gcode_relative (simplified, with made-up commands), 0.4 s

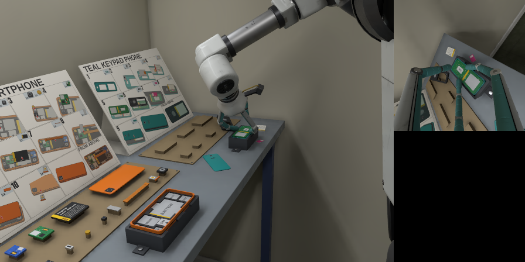R 254 -715 57, -18 -71 -68, 21 65 -73, 41, tips 0 -29 200, 23 12 202, -23 11 202. Base. Camera 204 380 431, 17 -93 -33, -99 -17 -4

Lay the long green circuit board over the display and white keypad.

G91 G1 X-0.3 Y-1.6 Z-1.6 A-0.6 B2.2 C0.3 S25.8
